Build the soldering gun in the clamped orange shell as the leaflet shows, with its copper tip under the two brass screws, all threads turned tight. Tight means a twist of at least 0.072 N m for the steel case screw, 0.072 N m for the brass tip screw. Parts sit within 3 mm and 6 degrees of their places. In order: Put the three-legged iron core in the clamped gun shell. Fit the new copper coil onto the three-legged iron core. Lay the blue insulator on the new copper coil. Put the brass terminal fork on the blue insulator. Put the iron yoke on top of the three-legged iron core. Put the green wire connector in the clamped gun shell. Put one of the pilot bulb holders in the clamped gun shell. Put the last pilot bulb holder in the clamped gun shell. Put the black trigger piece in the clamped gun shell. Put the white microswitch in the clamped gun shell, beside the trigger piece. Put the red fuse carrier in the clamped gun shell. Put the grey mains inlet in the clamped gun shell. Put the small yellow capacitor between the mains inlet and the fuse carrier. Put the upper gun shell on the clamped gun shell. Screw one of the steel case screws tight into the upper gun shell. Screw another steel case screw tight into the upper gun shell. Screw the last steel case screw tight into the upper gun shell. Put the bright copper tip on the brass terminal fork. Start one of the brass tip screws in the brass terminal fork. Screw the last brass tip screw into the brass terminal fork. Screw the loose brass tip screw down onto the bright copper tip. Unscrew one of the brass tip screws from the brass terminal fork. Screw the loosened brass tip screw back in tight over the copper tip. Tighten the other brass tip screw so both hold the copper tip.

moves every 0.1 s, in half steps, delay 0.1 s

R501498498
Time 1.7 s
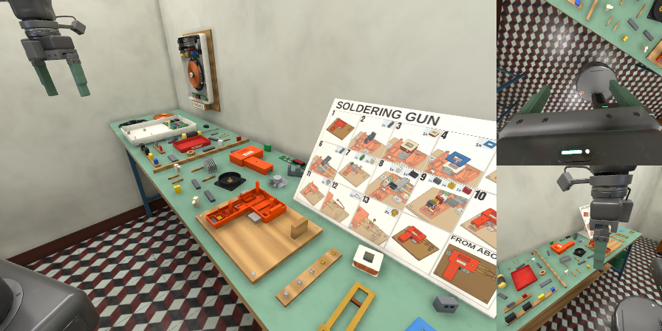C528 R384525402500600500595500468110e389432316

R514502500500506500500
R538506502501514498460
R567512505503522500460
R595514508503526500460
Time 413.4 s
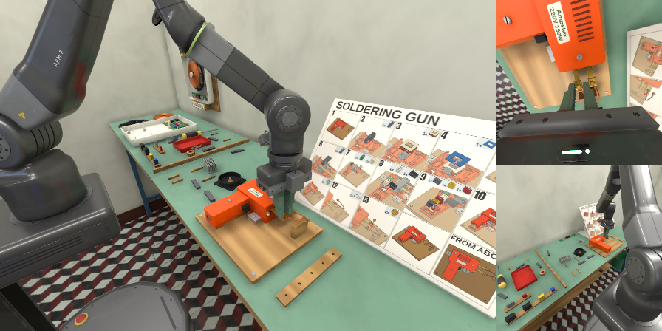C528 R517590354500600500595500531014e455464367

R498498499500606500500
R498498499498606499500
R497498500500606500500
R499498502500606500500
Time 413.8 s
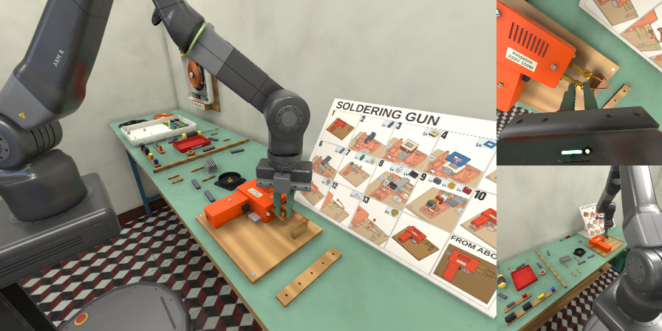C528 R517590353500600500589500455014e455464367

R497498500500606500500
R497498500500606500500
R497498500500608500500
R497498500500608500500
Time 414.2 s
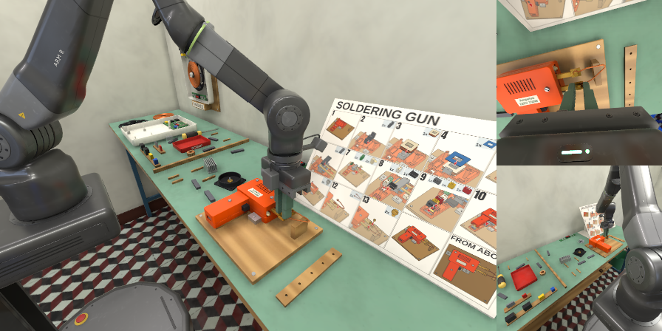C528 R517590353500600500532500405014e455464367

R497498500500606500500
R497498500500606500500
R497498500500606500500
R497498500500606500500
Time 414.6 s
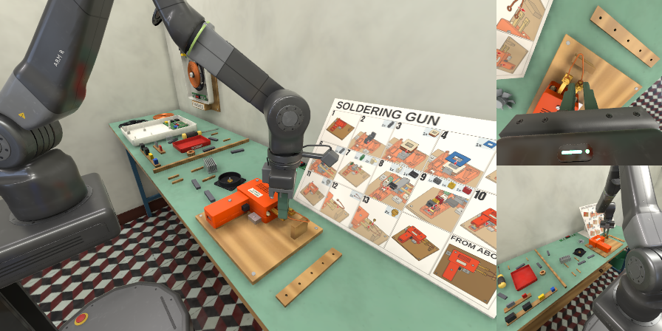C528 R517590353500600500456500410014e456464367

R497498500500606500500
R497498500500606500500
R497498500500606500500
R498498499500608500500
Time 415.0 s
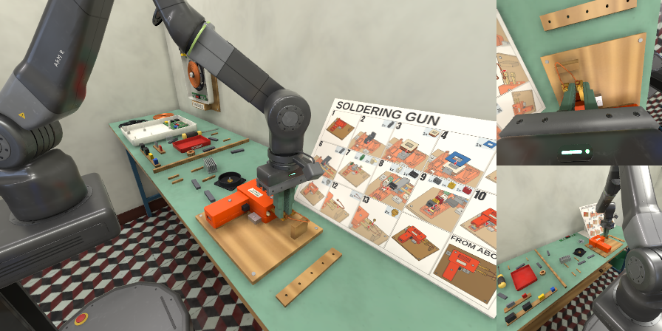C528 R517590354499600500405499467014e456464367

R498498499500608500500
R497498500498606499500
R497498500498606499500
R499498502500606500500
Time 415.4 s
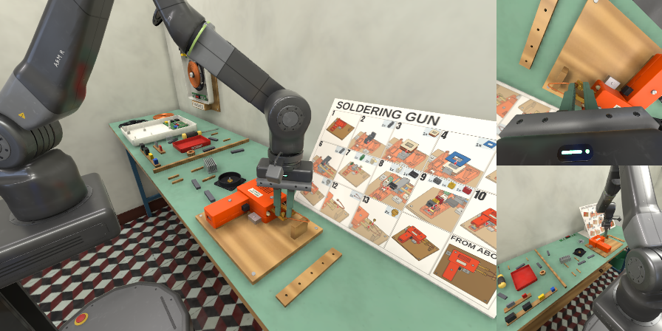C528 R517590353500600500410500544014e456464367

R499498502501606498500
R497498500500606500500
R497498500500598500486
R497498500500562500500
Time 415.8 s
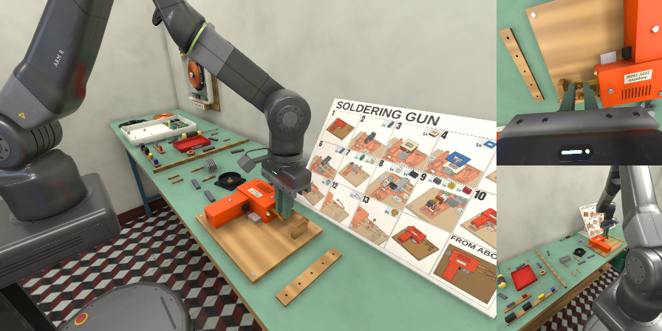C528 R517590353500600501465499594014e456464367

R497498500498518499500
R497498500498486499500
R497498500500464500500
R497498500500432500500
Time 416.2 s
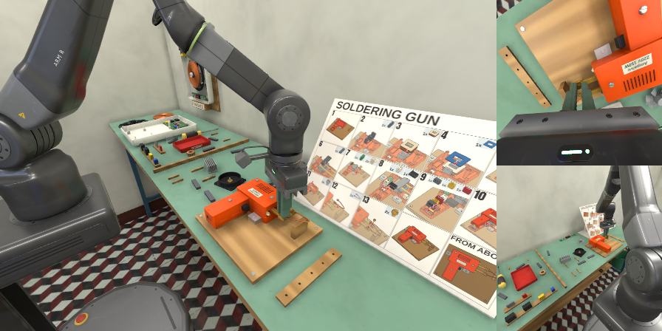C528 R517590354500600500462500593008e456464367

R498498499500406500500
R497498500500392500500
R497498500500390500500
R497498500500388500500
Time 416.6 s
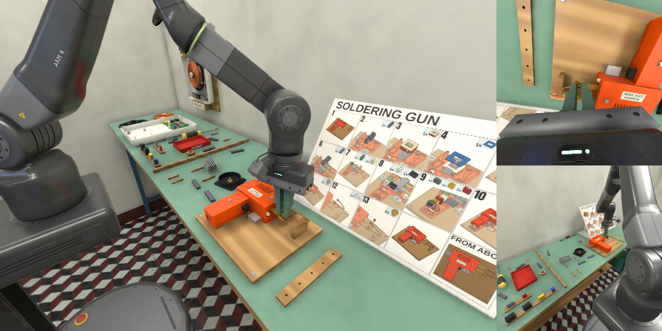C528 R517590353500600500410500543008e456464367

R497498500500388500500
R497498500500390500500
R498498499500390500500
R498498499500390500500
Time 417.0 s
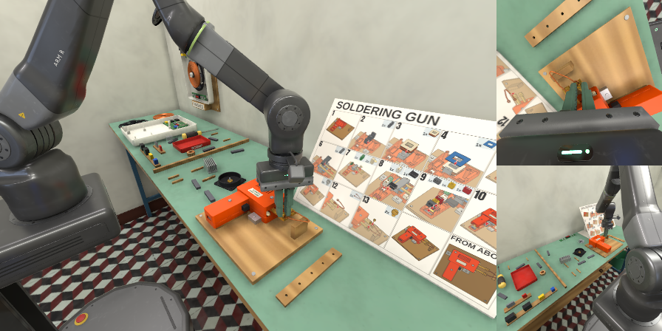C528 R517590353500600500407500463008e455464367

R497498500500388500500
R497498500500388500500
R497498500500390500500
R497498500500390500500
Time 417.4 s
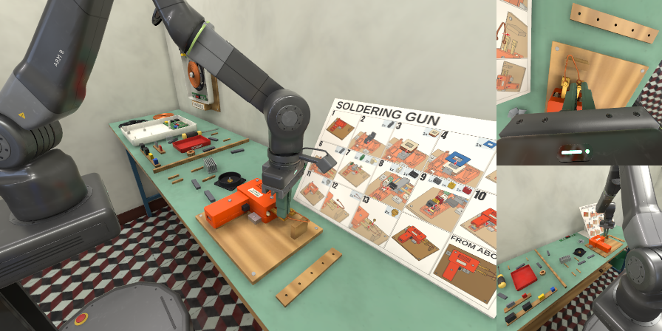C528 R517590353500600500463500407008e455464367

R497498500500388500500
R499498502500388500500
R499498502500390500500
R497498500500390500500
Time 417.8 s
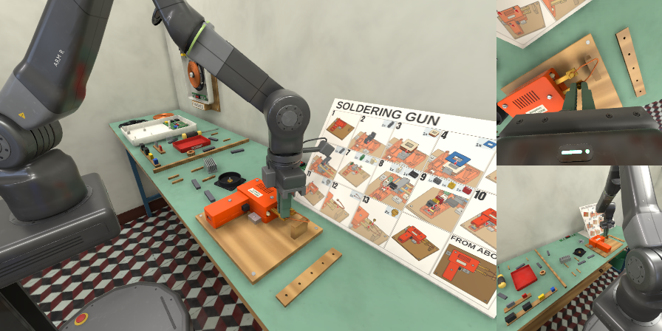C528 R517590354500600500542500409008e455464367

R497498500500388500500
R497498500500388500500
R497498500500390500500
R497498500500390500500
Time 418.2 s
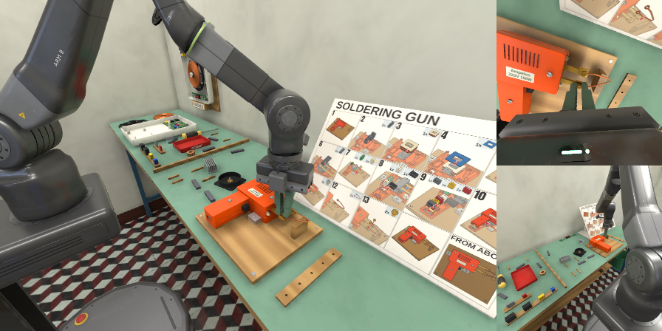C528 R517590354500600500595500468008e455464367

R497498500500390500500
R497498500500388500500
R497498500500388500500
R497498500500390500500
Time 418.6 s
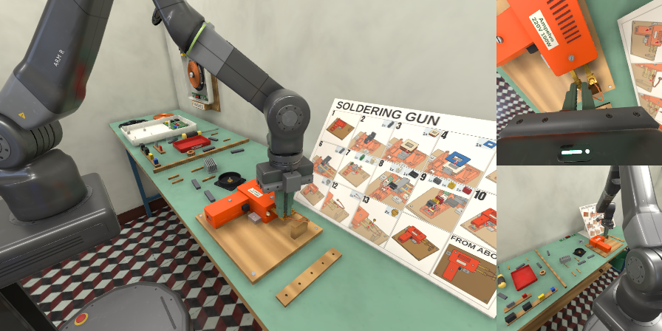C528 R517590353500600500588500548008e455464367

R497498500500390500500
R497498500500388500500
R497498500500396500500
R497498500500434500500
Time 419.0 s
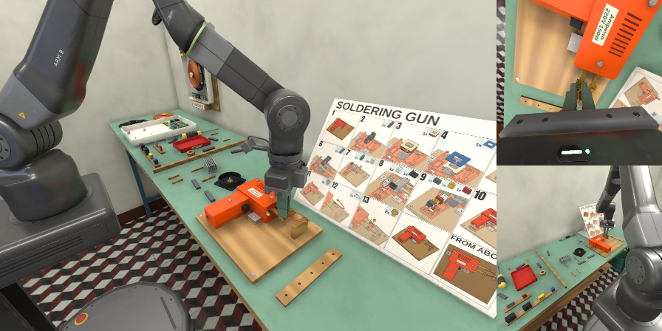C528 R517590354500600500528500596008e455464367

hold
R497498500500496500500
hold
hold
R497496500
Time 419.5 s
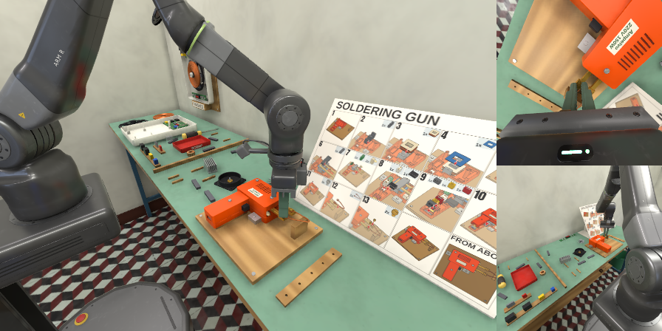C528 R517590354500600500517500599008e455464367

R497492500
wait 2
R497496500
R497500500500500500510
R497500500500500500506
hold
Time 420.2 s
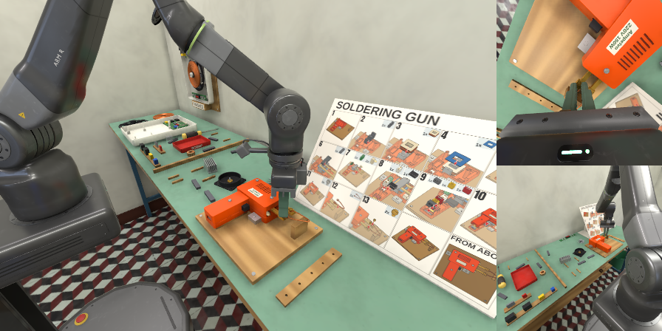C528 R517590354500600500517500599008e455464367

hold
hold
hold
hold
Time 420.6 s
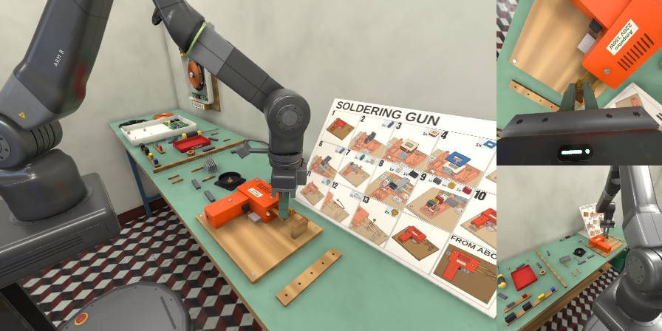C528 R517590354500600500517500599014e455464367

hold
R498498499500544500500
R498498499500590500500
R497498500501608498500
R497498500501610498500
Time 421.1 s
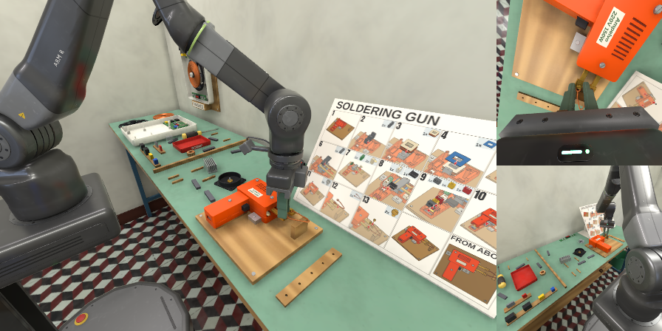C528 R517590353500600500555500583014e455464367

R497498500500610500500
R499498502499610502500
R499498502500610500500
R497498500500610500500
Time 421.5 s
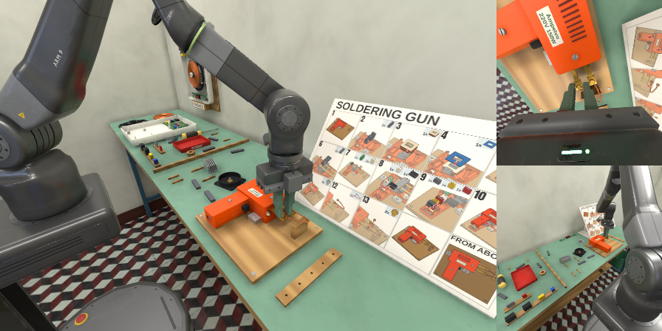C528 R517590354500600500598500518014e455464367

R496498499500608500500
R497498500500608500500
R497498500500610500500
R497498500500610500500
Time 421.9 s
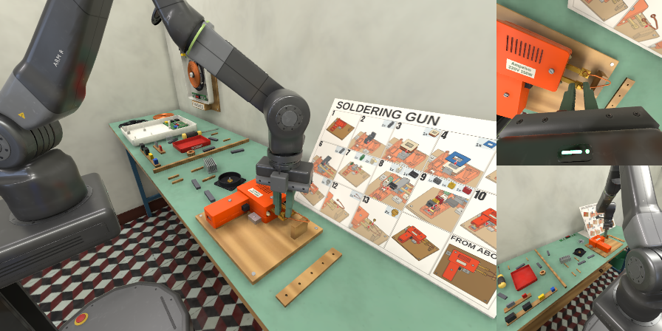C528 R517590354500600500581500442014e455464367

R498498499500610500500
R498498499500610500500
R497500500500610500500
R497500500500610500500
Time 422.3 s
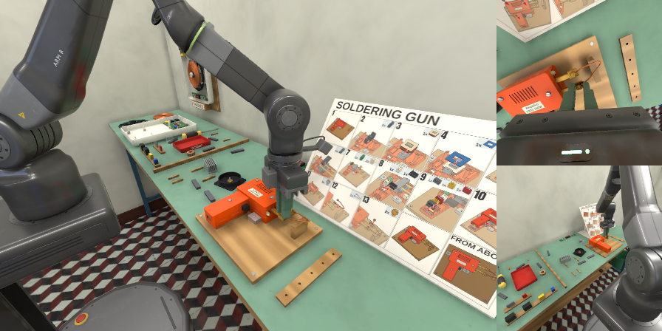C528 R517590353500600500514500401014e455464367

R497498500500608500500
R497498500500608500500
R497498500500610500500
R497498500500610500500
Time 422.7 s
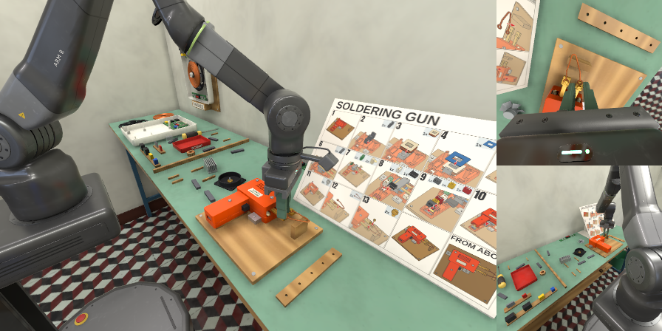C528 R517590353500600500438500421014e456464367

R499498502500610500500
R497498500500610500500
R497498500500610500500
R497498500500610500500
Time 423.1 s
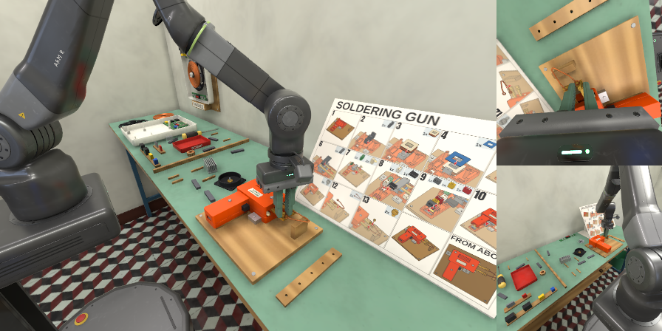C528 R517590353499600500400499490014e456464367

R497498500500608500500
R497498500500602500486
R497498500498564499500
R498498499498518499500
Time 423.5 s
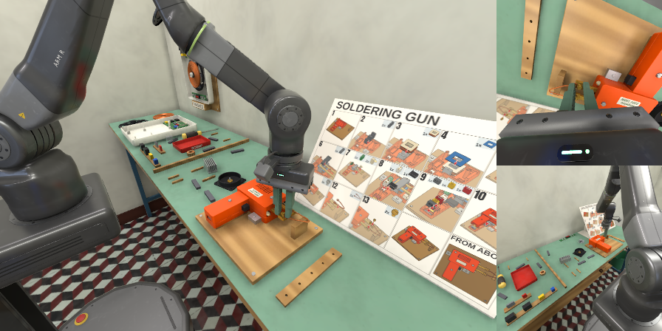C528 R517590353499600500420499561014e456464367

R497498500500484500500
R497498500500464500500
R497498500500436500500
R497498500500410500500
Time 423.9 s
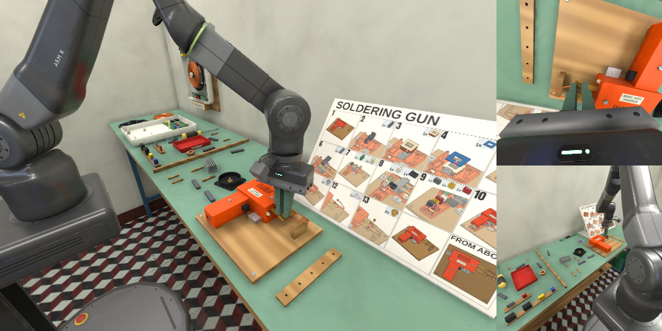C528 R517590353500600500412500548008e456464367

R498498499500396500500
R497498500500394500500
R497498500500394500500
R499498502500394500500
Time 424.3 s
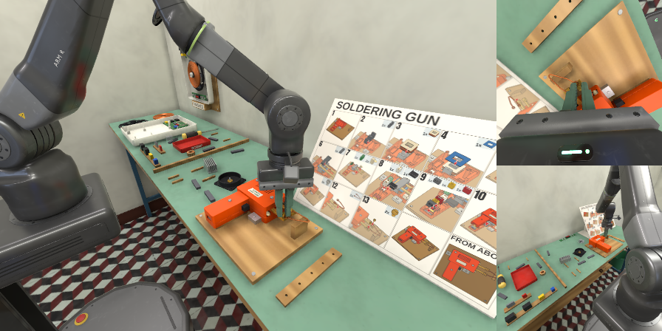C528 R517590353500600500403500475008e455464367

R500498500500394500500
R497498500500394500500
R497496500500394500500
R497496500500394500500
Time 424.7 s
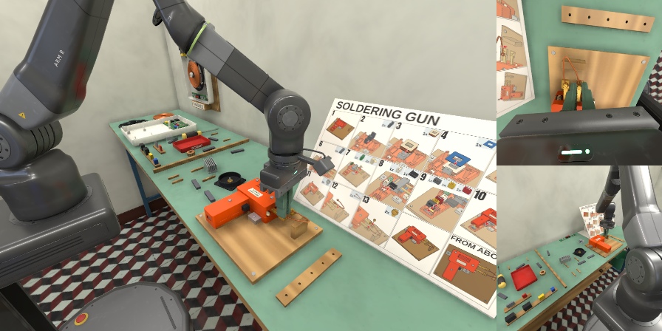C528 R517590353500600500449500414008e455464367

R497498500500394500500
R497498500500394500500
R498498499500394500500
R498498499500394500500
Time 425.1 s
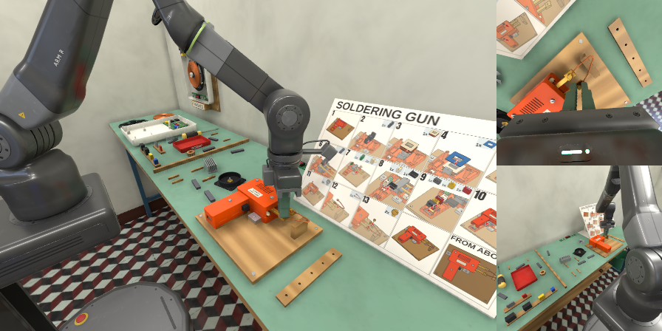C528 R517590354500600500524500403008e455464367

R497498500500394500500
R497498500500394500500
R497498500500392500500
R497498500500392500500
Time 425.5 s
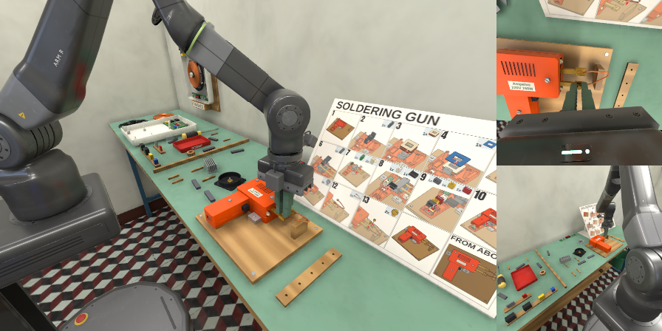C528 R517590353500600500586500448008e455464367

R497498500500394500500
R497498500500394500500
R499498502501394498500
R497498500501394498500
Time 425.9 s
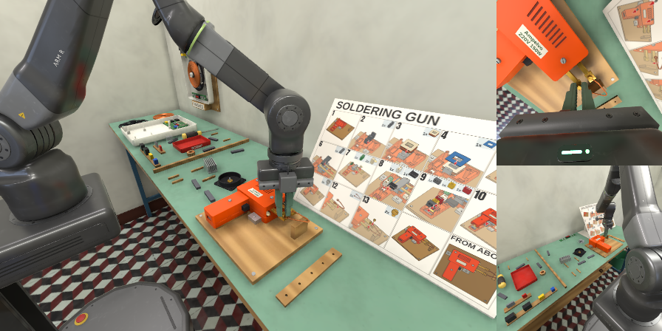C528 R517590353500600500597500524008e455464367

R497496500500394500500
R497496500500394500500
R497498500500394500500
R498498499500402500500
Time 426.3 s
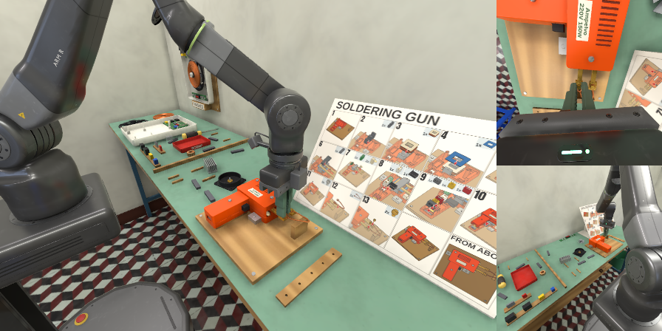C528 R517590354500600500552500585008e455464367

R497498500500438500500
R497498500501476498500
hold
hold
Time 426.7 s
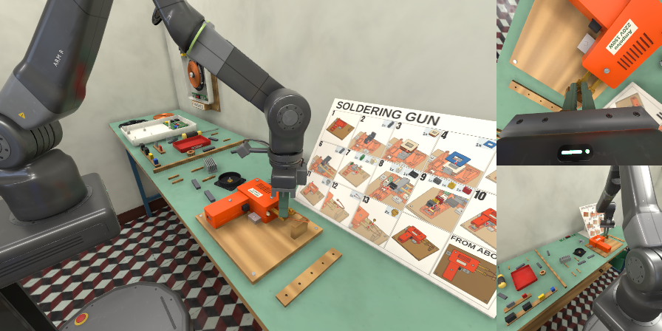C528 R517590353500600501517499599008e455463367

R497496500
R497494500
hold
hold
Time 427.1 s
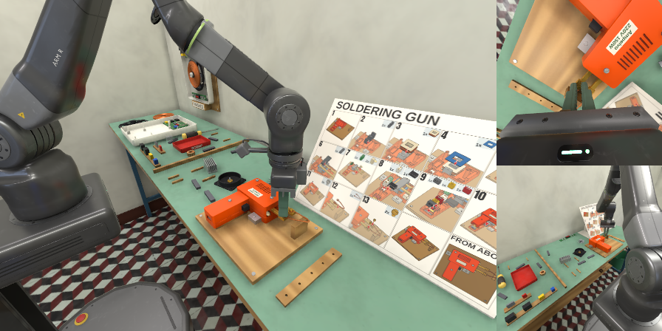C528 R517589353500600501517499599008e455463367

hold
R500494500
R499490502
R497492500
hold
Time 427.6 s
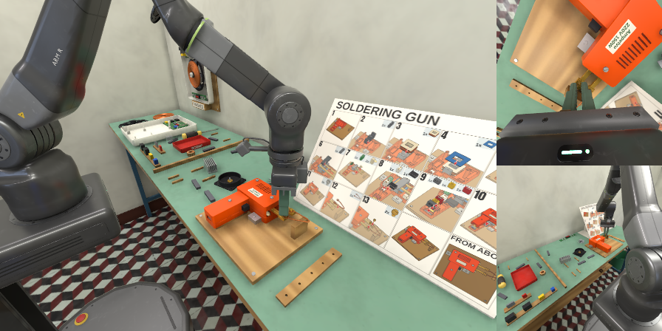C528 R517588354500600501517499599008e454463367

hold
hold
R502498497
R505498493
R505498493
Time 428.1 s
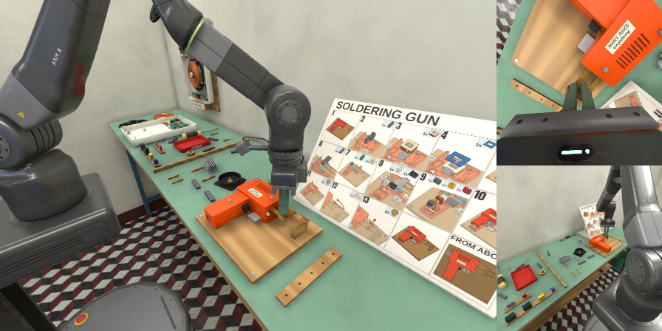C528 R518588353500600501517499599008e455463367

R503498495
R500500497
R498502499
R497502500
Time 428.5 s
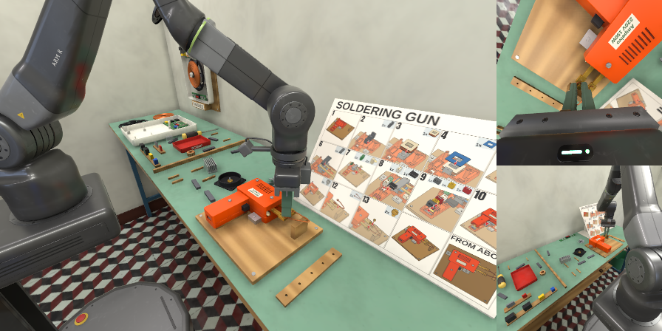C528 R519589352500600501517499599008e455464366

R499502502
R497502500
hold
hold
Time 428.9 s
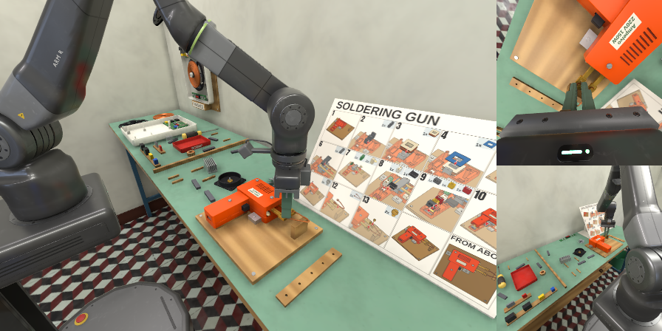C528 R519589352500600501517499599008e456464366

hold
R496498502
hold
R495498504
R494498505
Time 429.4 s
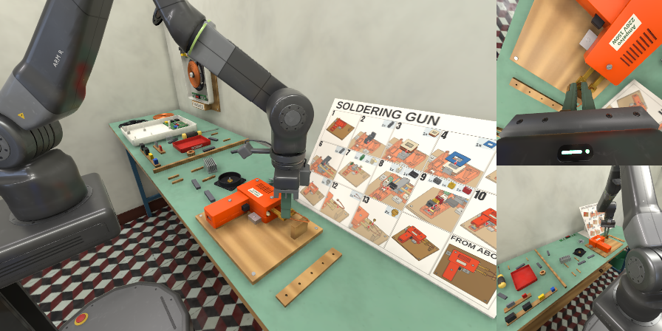C528 R518589352500600501517499599008e456464366

R494498505
R494498505
hold
R493498503
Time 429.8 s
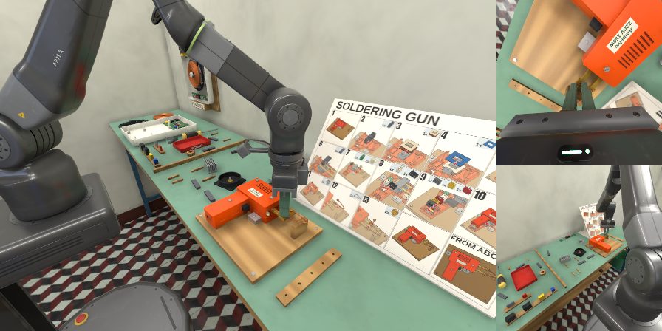C528 R518589353500600501517499599008e455463367

hold
hold
hold
R497498500
R496498502
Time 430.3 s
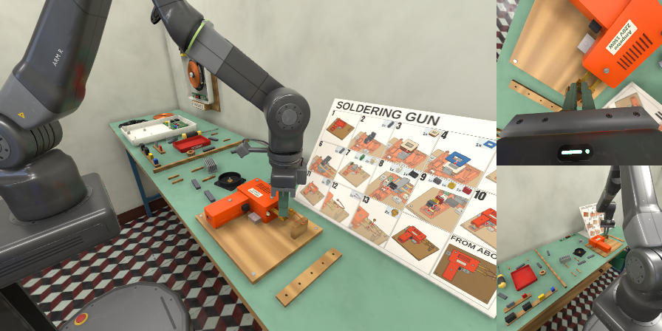C528 R517589353500600501517499599008e455463367

hold
hold
R500498500
hold
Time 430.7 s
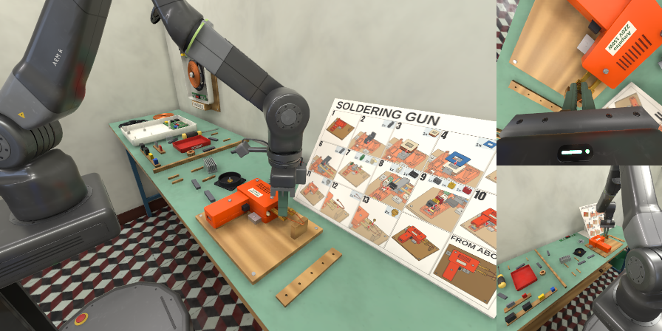C528 R517589354500600501517499599008e455463367

R498500499
hold
R498502499
R497502500
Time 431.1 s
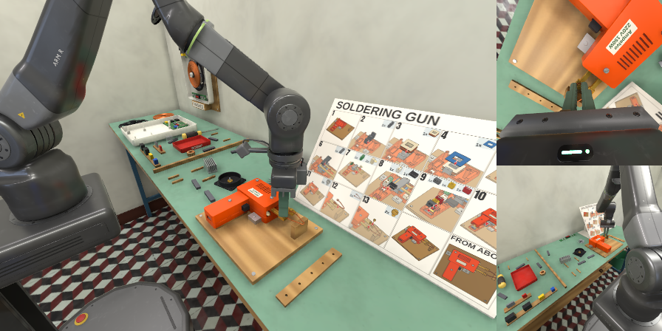C528 R517590354500600501517499599008e455464367

R497502500
hold
hold
R497500500500502500500
R497500500500506500500
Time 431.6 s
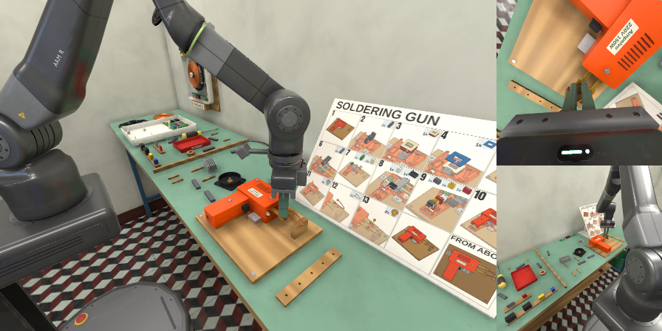C528 R517590354500600501518499598008e456464367

R497500500498518499500
R497500500498534499500
R497500500500566500500
R497500500500596500500
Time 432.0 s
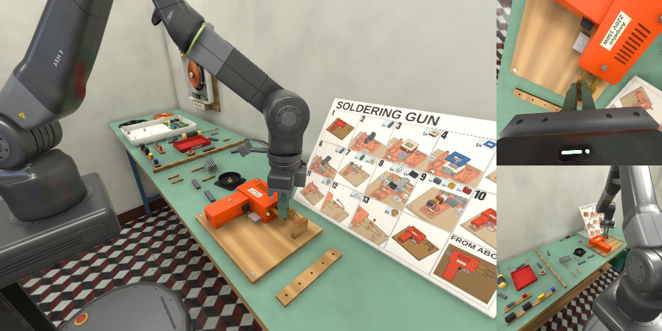C528 R517590353500600500544500590008e455464367

R497500500500608500500
R499500502500610500500
R499500502500612500500
R499500502500612500500
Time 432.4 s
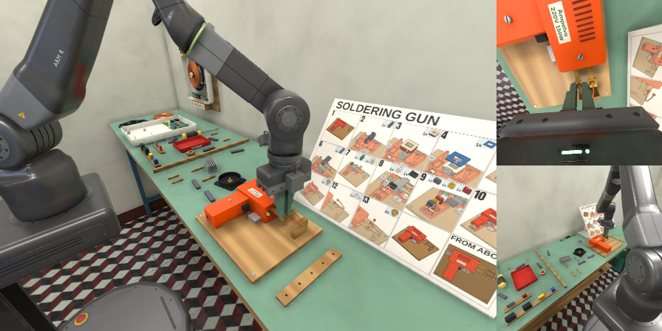C528 R517590354500600500595500531008e456464367

R497500500500612500500
R497500500500612500500
R497500500500612500500
R497500500500610500500
